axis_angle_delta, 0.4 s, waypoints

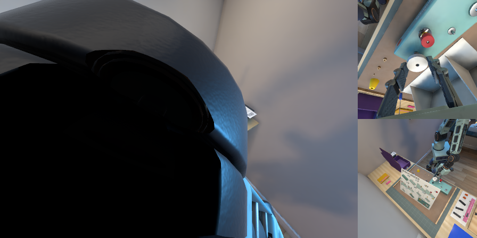R 136 422 941, 37 6 -93, -21 98 -2, 50. Base. Camera -5 158 1525, 63 19 -75, 29 -96 0

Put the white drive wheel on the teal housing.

position: 0.0 0.0 -0.8; rotation: -0.02 -0.01 -1.00 0.5; gripper: 4.0
